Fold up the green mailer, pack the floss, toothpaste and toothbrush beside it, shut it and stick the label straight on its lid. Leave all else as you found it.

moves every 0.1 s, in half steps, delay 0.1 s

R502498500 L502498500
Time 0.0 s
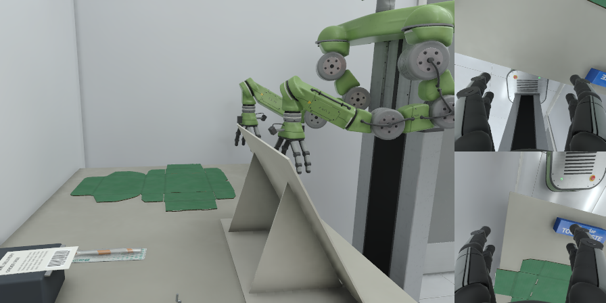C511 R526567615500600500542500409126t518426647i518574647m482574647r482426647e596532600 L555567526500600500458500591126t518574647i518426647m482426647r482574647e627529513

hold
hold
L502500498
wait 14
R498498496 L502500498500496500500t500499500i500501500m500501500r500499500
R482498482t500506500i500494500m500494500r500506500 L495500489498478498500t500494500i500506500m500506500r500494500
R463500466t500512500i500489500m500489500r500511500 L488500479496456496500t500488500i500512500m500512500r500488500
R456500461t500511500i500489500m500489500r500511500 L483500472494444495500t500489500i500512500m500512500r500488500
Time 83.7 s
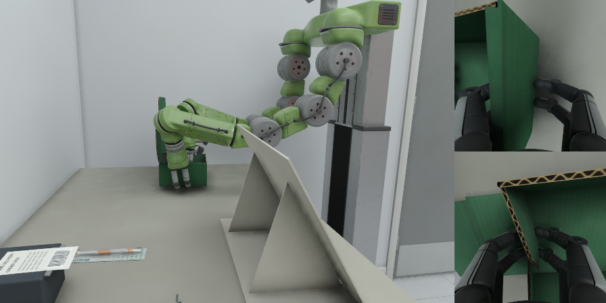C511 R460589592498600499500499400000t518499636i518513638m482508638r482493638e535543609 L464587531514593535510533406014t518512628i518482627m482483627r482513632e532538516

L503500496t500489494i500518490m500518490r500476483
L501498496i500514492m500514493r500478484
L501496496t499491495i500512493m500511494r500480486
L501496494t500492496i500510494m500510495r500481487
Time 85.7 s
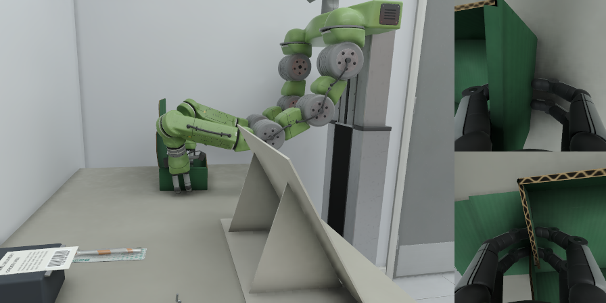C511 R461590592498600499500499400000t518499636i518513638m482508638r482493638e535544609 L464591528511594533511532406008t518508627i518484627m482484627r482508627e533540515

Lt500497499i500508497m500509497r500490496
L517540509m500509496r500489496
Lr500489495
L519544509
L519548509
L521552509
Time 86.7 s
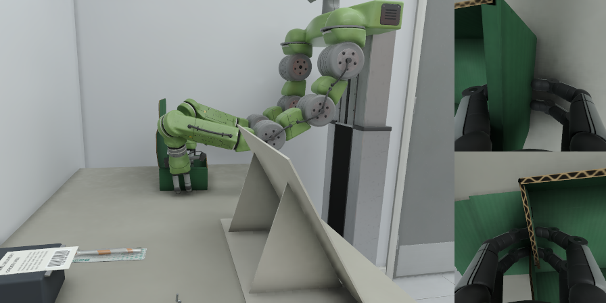C511 R461589592498600499500499400000t518499636i518513638m482508638r482493638e535544609 L464591528510594532511531406007t518508625i518484627m482484627r482508626e534541515

hold
L521554511t500497500i500509496m500510496r500489496
L519546511513502492500t500499501i500506498m500507498r500492498
L517534509515502494500t500500502i500503500m500505500r500495500
L515524508515500496500t500501502i500502500m500503500r500496500
L511514508514500498500t500502502i500501500m500502500r500497501
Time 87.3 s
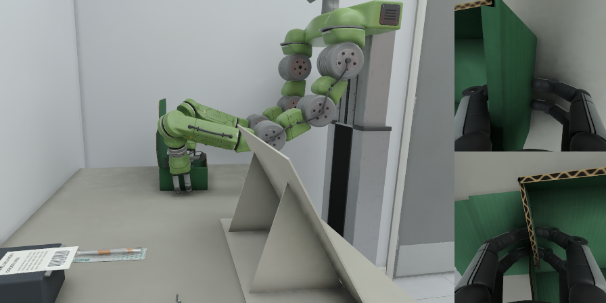C511 R461590592498600499500499400000t518499636i518513638m482508638r482493638e535544609 L464591529509594534511533406009t518509627i518484628m482484628r482509627e535541515

L509506507514500498500t500503502i500499500m500500501r500498501
L507496505514500500500t500503502i500497501m500498501r500499501
L503494505522498503500t500505502i500502502m500502502r500506503
L500492502527498508500i500504503m500503502r500506503
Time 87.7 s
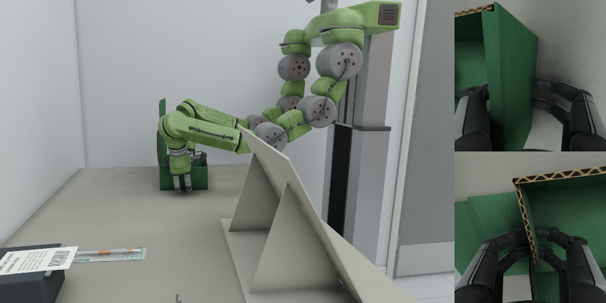C511 R460590592498600499500499400000t518499636i518513638m482508638r482493638e535544609 L465589529507591542511541409015t518512629i518482630m482482630r482512630e536543513

L500496500521498505500t500502501i500505502r500505502
L500500498510500502500i500504501m500504501r500504502
Lm500503500r500503501
Li500503499m500503499
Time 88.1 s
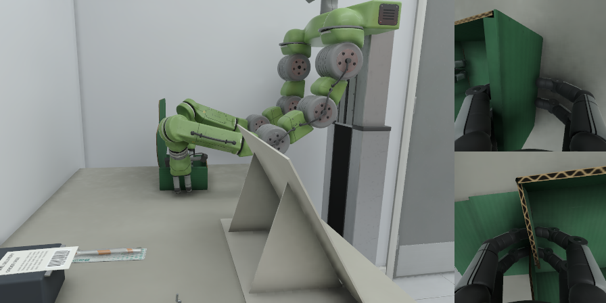C511 R460590592498600499500499400000t518499636i518513638m482508638r482493638e535544609 L464588530505587549510549413014t518515630i518485633m482485632r482515631e537543512

R502500500 L502498500500500500500i500503498m500502498
Li500502498
Li500502498m500501498
Li500501498m500501498r500501500
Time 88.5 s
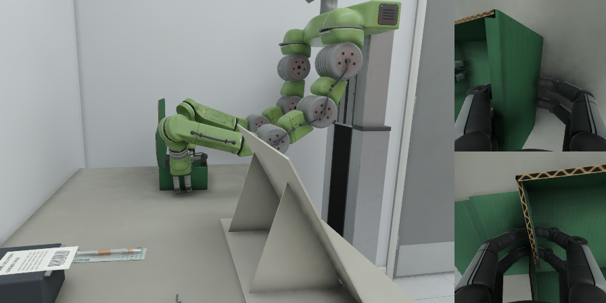C511 R460589592499600499500499400000t518499636i518513638m482508638r482493638e535543609 L464588530505587549510549413012t518515630i518486632m482486631r482517631e537543512

Li500501498r500500499
L502500498502500500500m500500499
L502502498508500503500i500500498m500500499r500499500
L505502497514498504500
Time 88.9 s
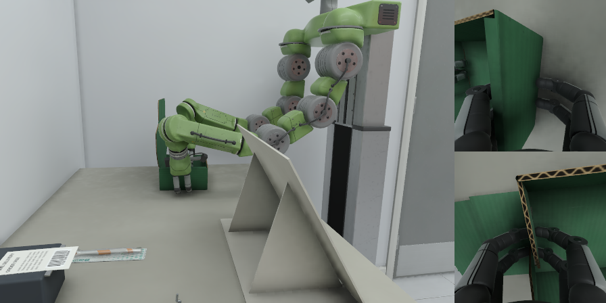C511 R460589592499600499500499400000t518499636i518513638m482508638r482493638e535543609 L464588530504586551510550414013t518515630i518486631m482486630r482516630e537544511

L505502497512498504500
L504504499508500501500r500500501
L506510501
L508516503504500501500
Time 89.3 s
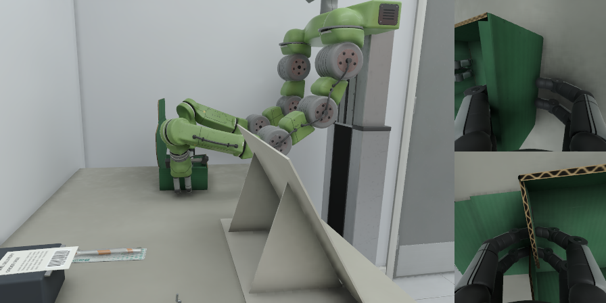C511 R461589592498600499500499400000t518499636i518513638m482508638r482493638e535543609 L464588529502583555509555417014t518515630i518485630m482485630r482515630e538544510

R500500500 L510522504i500502499r500500501
L512526504
L513532506
L515536508
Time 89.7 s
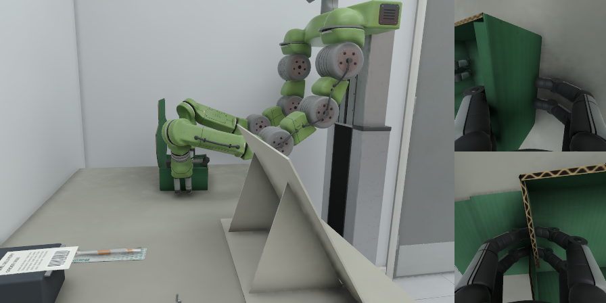C511 R461589592498600499500499400000t519499636i518513638m482508638r482493638e535543609 L464588529500584554508554416014t518514630i518484630m482484631r482512629e539545510

L517542509t500501501r500503503
L517544511i500504499m500503499e508520501
Re498502500 L519544511t500503502r500504504e508522499
Lm500504499r500505504
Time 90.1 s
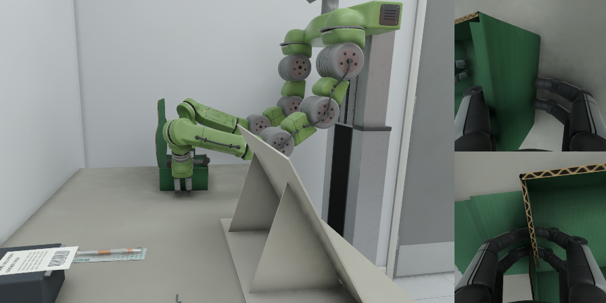C511 R461589592498600499500499400000t519499636i518513638m482508638r482493638e535544609 L464589529499585553508553415013t518513629i518484630m482483630r482511629e539546510

Lr500506505
Lt500504503m500505500r500507506
L517540511t500509503i500501500m500501500r500512506
L515532508t500516503i500495500m500495500r500519506
L511524506t500518502i500493499m500493499r500521505
L510516504t500518503i500493499m500493499r500521505
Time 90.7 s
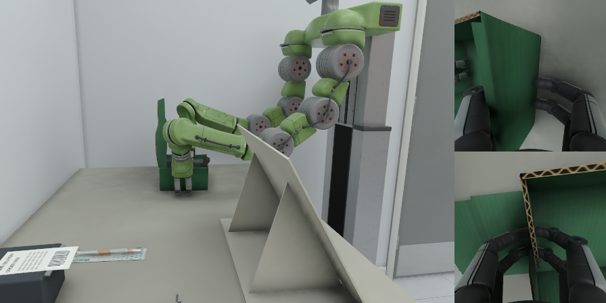C511 R461589592498600499500499400000t519499636i518513638m482508638r482493638e535544609 L464588529499585553508553416016t518515629i518483631m482483631r482513629e539546511

L507508497505498495500t500515503i500495499m500495499r500520505
L505502495499498496500t500512503m500497499r500519504
L503496494488500498500t500511503i500498499m500498499r500515503
L502492500476500500500t500500501i500510496m500510496r500490496
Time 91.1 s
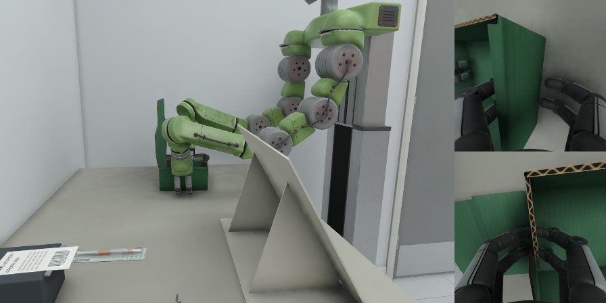C511 R460589592498600499500499400000t519499636i518513638m482508638r482493638e535544609 L464587530501585552509552415039t518530631i518475630m482474631r482526632e538546511

L501486506465502503500t500487497i500520491m500520491r500474488
L503482509457502503500t500480494i500524488m500525488r500467483
L503480509451502503500t500486495i500517491m500518491r500479488
L502484510447502500500t500501501i500487507m500487507r500511505
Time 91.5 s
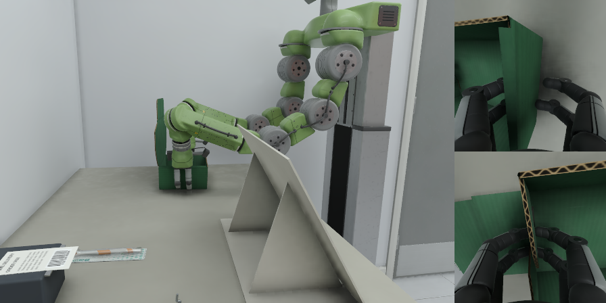C511 R460589591498600499500499400000t519499636i518513638m482508638r482493638e535544609 L464585529500595530508530405018t518522630i518488624m482488624r482514626e539545516

L501486508453502501500i500482509m500482509r500513506
L501490506473502502500i500479509m500479508r500515505
L502496500i500488503m500486503r500510502
L502500498498500500500t500501500i500499500r500501500
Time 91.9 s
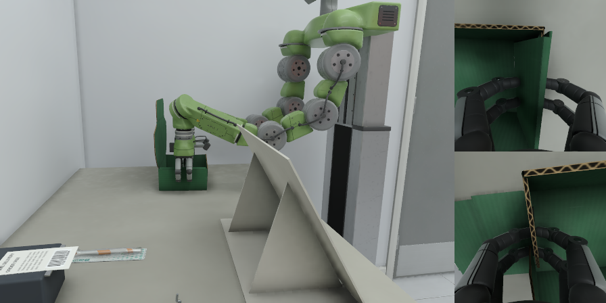C511 R460589592498600499500499400000t519499636i518513638m482508638r482493638e535543609 L464583530500600501507501400032t518523631i518475632m482475632r482525631e538542524

Li500500499m500499500r500499499
Lt500492498m500502499r500493497
Lt500491498i500502499m500505499r500493497
Lm500504499
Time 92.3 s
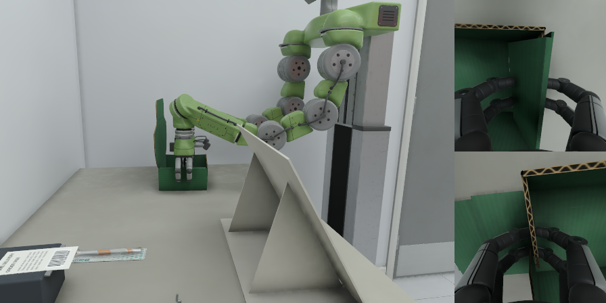C511 R460589592498600499500499400000t519499636i518513638m482508638r482493638e535543609 L464583530500600500507500400034t518520630i518470632m482470632r482524630e538542524

Li500505499m500504499r500496499
Li500505499m500505499
Lt500496498i500505498m500505498r500497499
Lt500495498i500505497m500505497r500496499
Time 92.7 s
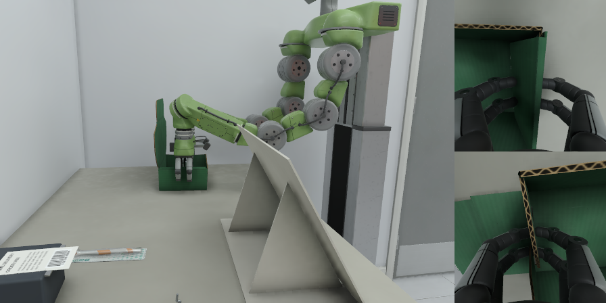C511 R460589592498600499500499400000t519499636i518513638m482508638r482493638e535543609 L464583530500600500507500400028t518517630i518473632m482473632r482520629e538542524

Lt500494497i500505496m500505496r500495498
Lt500493497i500505497m500505497r500495498
Lt500495499i500501500m500501500r500499500
Lt500497500i500498501m500498501r500501501
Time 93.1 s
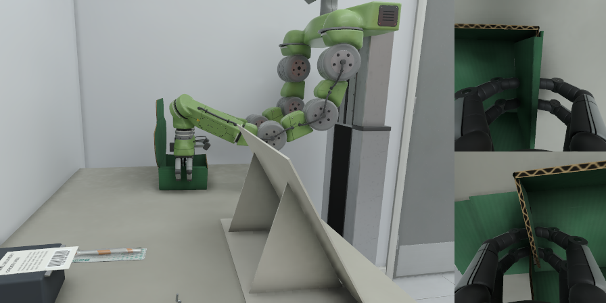C511 R460589592498600499500499400000t519499636i518513638m482508638r482493638e535543609 L464583530500600500507500400021t518514629i518477628m482477628r482515627e538542524

Lt500498500m500497501r500503502
R504506501 L508502501506500501500t500494497i500505498m500504498r500496498
R506508501 L518506499514500500500t500492495i500510496m500509496r500492496
R506512501 L525508498518500501500t500490495i500512496m500512495r500490495
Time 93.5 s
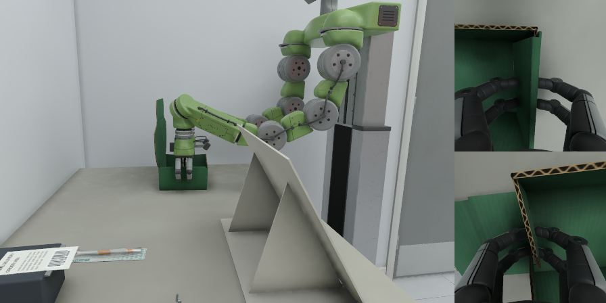C511 R460589592498600499500499400000t519499636i518513638m482508638r482493638e535544609 L465583530500600503507503400019t518512629i518477629m482478628r482514627e540543523

R506512499 L526510500520500501500t500491496i500510497m500510497r500492497
R506512499 L526510500520500501500t500492498i500508498m500507498r500493498
L526512500520500501500t500493499i500508498m500506499r500493499
L520512501516500500500i500510497m500507498r500492498
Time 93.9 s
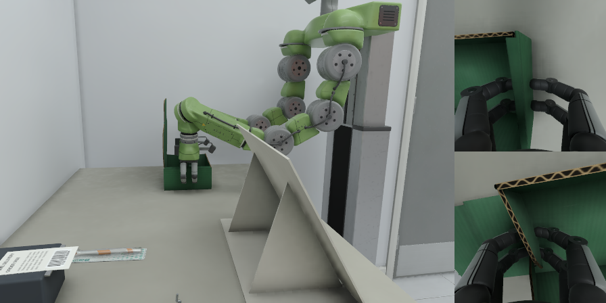C511 R461590592498600499500499400000t518499636i518513638m482508638r482494638e535544609 L470584530498599517507517402006t518505626i518483628m482485626r482508624e545547520

Ri500493499 L512512502512500500500t500494498i500512495m500509496r500491497
L508514501508500499500i500514493m500510495r500491496
L506514501506500499500t500494497m500511494r500490495
L506516501506502499500i500516492m500512493
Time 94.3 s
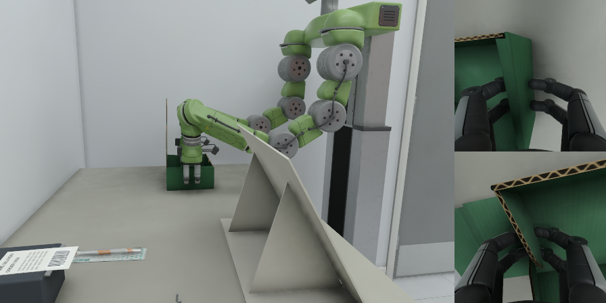C511 R461590592498600499500499400000t518498636i518513638m482508638r482494637e535544609 L471584530497597524507524403006t518504626i518482629m482485627r482507624e546548518

L506516499
L506516499502502498500t500493498i500517491m500514493r500489495
L507516497
L507518497
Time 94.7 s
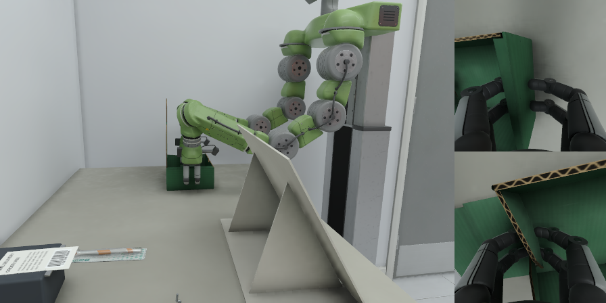C511 R461590592498600499500499400000t518499636i518513638m482508638r482494637e535544609 L471585530497596526507527404006t518503626i518481629m482484627r482507624e546548518

L509520497
L510526498498502498500t500492496i500517490r500490496
L510530498494500497500
L512534498490500496500
L514540498490502496500
L516544498490502496500
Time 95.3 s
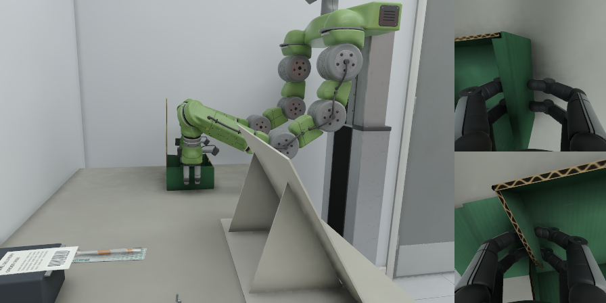C511 R461590592498600499500499400000t518499636i518513638m482508638r482494637e535544609 L471585529497597523507523403006t518503624i518481627m482484626r482506623e546548518

L518548499490502496500
L518552499491502495500
L518552499491502495500
L518552499489502494500t500494499i500518493
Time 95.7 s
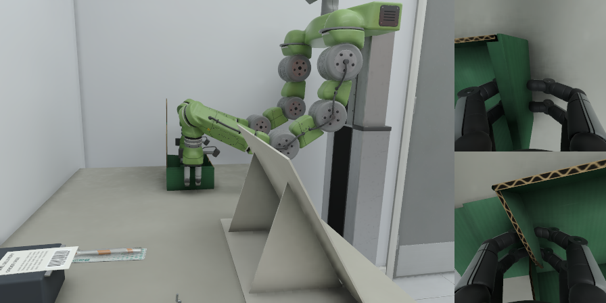C511 R461590592498600499500499400000t518498636i518513638m482508638r482494637e535544609 L472587529497599517507517402006t518502623i518480626m482483626r482506622e547549520

L518552499488502496500
hold
L512536498
L512534498497502495500
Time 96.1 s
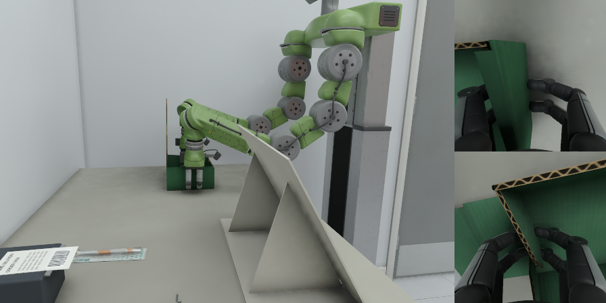C511 R461590592498600499500499400000t518498636i518513638m482508638r482494637e535544609 L473590529497599512508512401006t518502624i518480626m482483626r482506623e548550521

hold
hold
Rt500506496i500495499m500494497r500506497 L512532500502502500500
Rt500501499i500499500m500498499r500502499 L512530500505500507500
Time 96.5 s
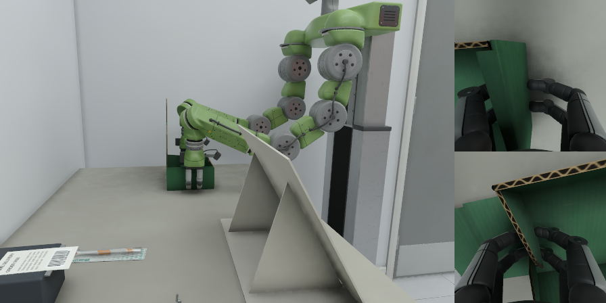C511 R461590592498600499500499400000t518498636i518513638m482508638r482494637e535544609 L473590529497599511508512401006t518502624i518480626m482483626r482506623e548550521

Rt500499500i500501500m500501500r500499500 L512528502509498509500
R502508500t500499500i500502500m500501500r500498500 L512526502509498509500
R500496500t500498500i500503501m500502500r500498500 L512524504509500509500
R498482500t500498500i500504501m500503500r500497500 L509522505508498511500
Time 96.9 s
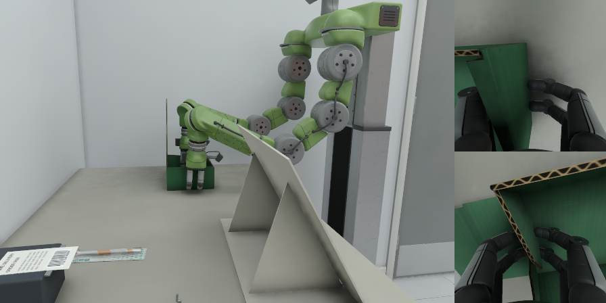C511 R461590592498600499500499400001t518496636i518513637m482509637r482492637e535544609 L473590529489598518509518402006t518503624i518481626m482483627r482505624e553553519

R496470499t500493498i500504498m500505498r500495498 L509520505508498511500
R498460500500498500500t500489496i500505495m500507495r500492495 L509518505508498511500
R498438502496490499500t500486497i500507495m500510495r500489495 L509516505508498513500
R500420502494482497500t500485497i500511496m500513496r500486496 L507516507508498513500
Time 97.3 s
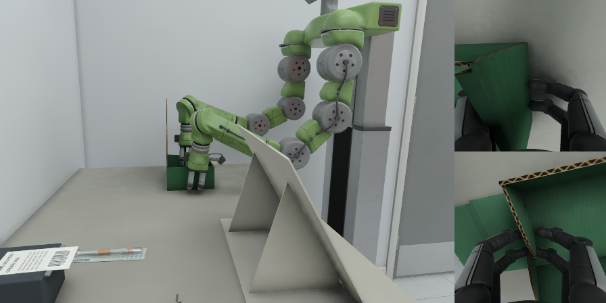C511 R460585591498600499500499400012t518490634i518517635m482513635r482488635e534542609 L473590530483596523509524403006t518503623i518481626m482483628r482505625e556555519

R500418500494480497500t500485499i500512498m500514498r500485498e488436502 L507514507508496513500e524512500
R501432496494482499500i500508498e494436501 L505512507508496513500e533516499
R500454484494490501500r500494499e498458498 L503512505506498511500m500516490r500491494
R499476465493500505500i500501499m500502499r500498499e503488492
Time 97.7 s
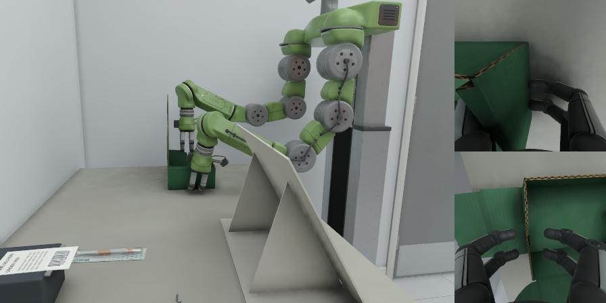C511 R460568591500600495514495401043t518471632i518530631m482529631r482471631e532528609 L473590531474592528508531405006t518504623i518482625m482483629r482505625e562558518

R496490437488512510500t500500499
R493498414485518516500
R493500400483522520500
R494502394483524520500
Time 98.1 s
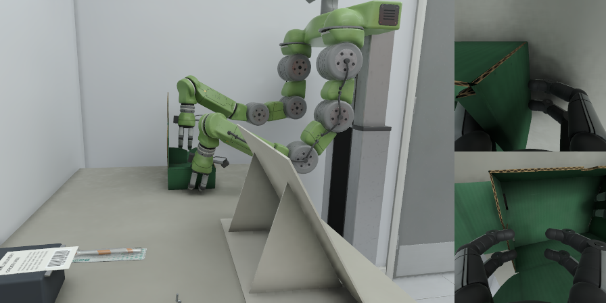C511 R459566579493599488508489401044t518470631i518530630m482530631r482470630e533532606 L473590531473592529508532406006t518504623i518482625m482483629r482505626e562558518

R494502398483520516500
R494504406488514512500
R494506418
R497508427495502503500
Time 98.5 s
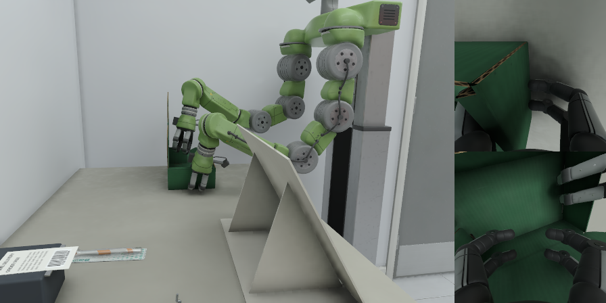C511 R457566558480596481496480402044t518470631i518530630m482530631r482470630e534538600 L473590531473592529508532406006t518504623i518482625m482483629r482505626e562558518

R496510433
R498510437 Li500516495m500516489r500491493
R499508451
R499504467
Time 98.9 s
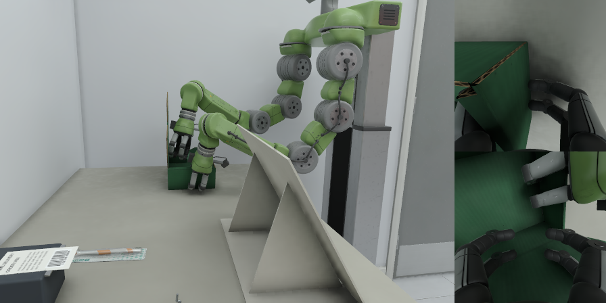C511 R456569542478596480495478403044t518470631i518530630m482530630r482470630e531537592 L473590531473592529508532406006t518504623i518482626m482483629r482505626e562558518

R500502486
hold
hold
hold
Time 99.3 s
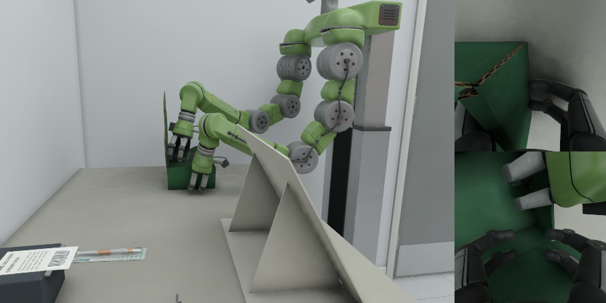C511 R456569539478595479495478403044t518470631i518530630m482530630r482470630e531537591 L473590531473592529508532406006t518504623i518482626m482483629r482505626e562558518

hold
hold
R501498504
R501498506
R501498504
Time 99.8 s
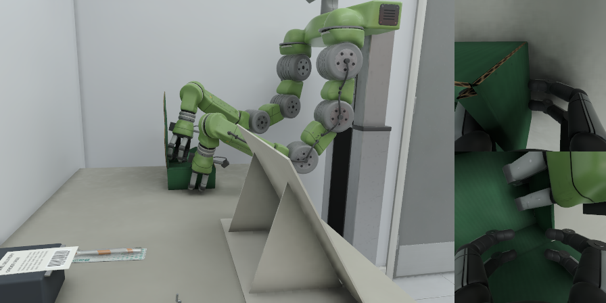C511 R456569540478595479495478403044t518470631i518530630m482530630r482470630e531537591 L473590531473592529508532406006t518504623i518482626m482483629r482505626e562558518

hold
hold
R502502500500502498500 L504512503496500501500
R504504499499502496500 L504512503492500501500
R507506497497500495500 L503514505490500500500
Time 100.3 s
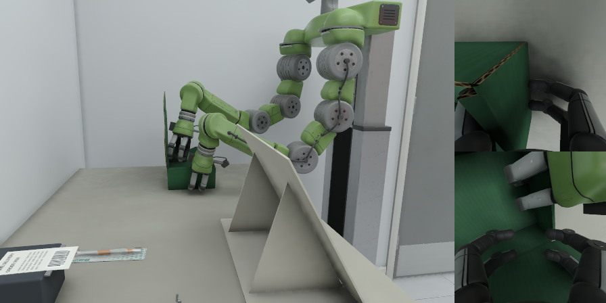C511 R456569540479596479494478403044t518470631i518530630m482530630r482470630e530537591 L473590531473592527508531405006t518504623i518482626m482483629r482505626e562558519

R507506497497500495500 L504514503488500500500
R506506499497500495500 L504514503486500500500
R506506499497500493500 L504516503486500500500
R507506497497502493500 L504516503488500500500
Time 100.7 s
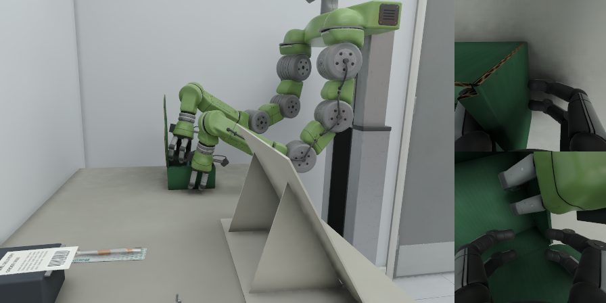C511 R458570539482596477494476403044t518470631i518530630m482530630r482470630e530537591 L473590531474595520508522403006t518504623i518482626m482483629r482505625e561558520

R505504497497502495500 L504518503492500501500
hold
L504518501498498502500
R500500500
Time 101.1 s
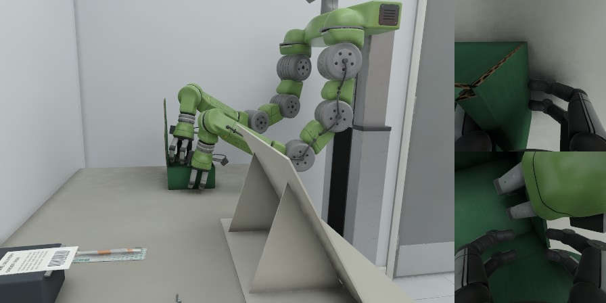C511 R458571538485596476492474404044t518470631i518530630m482530630r482470630e530537591 L473590531475596515508518402006t518504623i518482626m482483629r482505625e561557521

L504518501498500502500
hold
hold
hold
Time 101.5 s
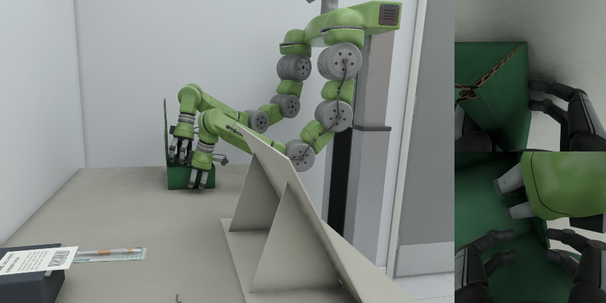C511 R459571538485596476492474404044t518470631i518530630m482530630r482470630e530537591 L473590531475596515508517402006t518504623i518482626m482483629r482505625e561557521

hold
R502500500
hold
hold
R500500500
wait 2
R500504500
R502508500
R502512498500500498500
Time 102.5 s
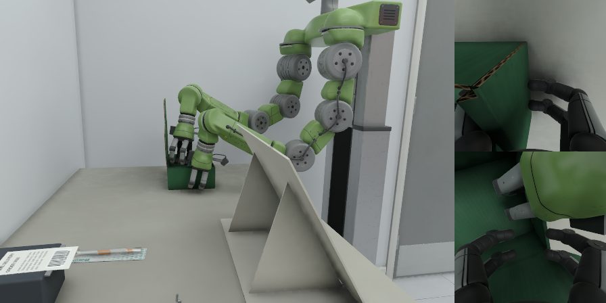C511 R459572538485596476492474404044t518470631i518530630m482530630r482470630e530537591 L473590531475596515508517402006t518504623i518482626m482483629r482505625e561557521

R502512498
R502512500
R504514501
R504518501i500499501
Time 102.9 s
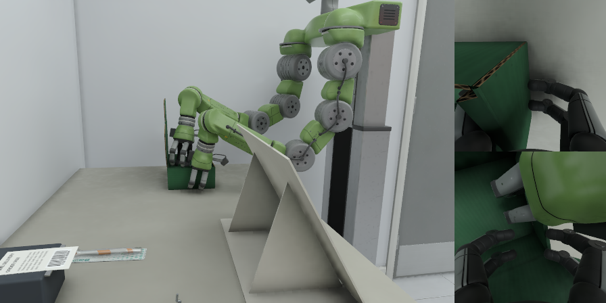C511 R459574538485596475492474404045t518470631i518531630m482530630r482470630e530538591 L473590531475596515508517402006t518504623i518482626m482483629r482505625e561557521

R504520501
R504522503502498498500
R506524503i500497503
R506524503
